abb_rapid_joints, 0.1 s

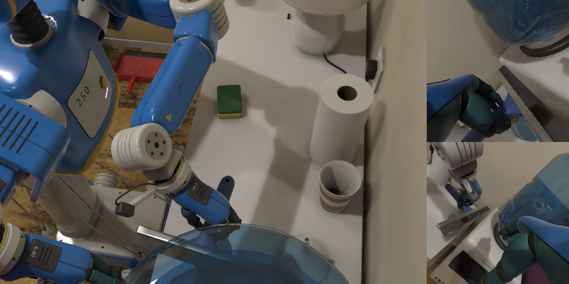R joints -29 77 83 128 103 -104 22, 287 -436 345, 0 0 -100, 100 0 0, 96, tips 15 -12 123, 21 106 124, 4 106 125. L joints 110 2 -70 79 67 -91 90, 443 -279 233, -1 0 -100, -99 16 1, 24, tips 15 -27 124, 21 -65 126, 3 -67 125. Torso joints 542. Camera 558 -618 1032, -15 54 -83, 98 18 -6
T_ROB_R: MoveAbsJ [-29.4,76.9,83.2,127.9,102.8,-104.4,22.3], vmax, fine, tool0;
T_ROB_R: g_MoveTo 96.0;
T_ROB_R: Set_thumb [15.0,-12.0,123.1];
T_ROB_R: Set_index [21.2,105.6,124.2];
T_ROB_R: Set_middle [4.0,106.3,125.3];
T_ROB_L: MoveAbsJ [109.5,1.6,-69.6,79.1,66.7,-90.8,90.5], vmax, fine, tool0;
T_ROB_L: g_MoveTo 24.2;
T_ROB_L: Set_thumb [15.1,-26.8,124.2];
T_ROB_L: Set_index [21.1,-65.3,125.6];
T_ROB_L: Set_middle [3.5,-66.6,125.4];
Set_torso [542.0];

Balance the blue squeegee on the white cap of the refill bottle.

T_ROB_L: g_MoveTo 35.2;
T_ROB_L: Set_thumb [15.0,-18.8,124.2];
T_ROB_L: Set_index [21.0,-73.8,125.6];
T_ROB_L: Set_middle [3.5,-74.6,125.4];
